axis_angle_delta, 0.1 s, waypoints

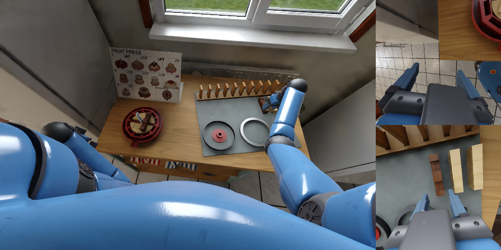R 654 -409 75, 20 5 -98, 22 -98 0, 50. L 287 512 168, 23 33 -92, -21 -90 -38, 94. Base. Camera 95 8 785, 47 6 -88, 12 -99 0

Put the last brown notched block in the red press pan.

right position: 1.1 -0.1 0.0; rotation: 0.31 -0.38 -0.87 0.6
left position: 0.0 0.0 0.0
base: 0.0 0.1 0.0
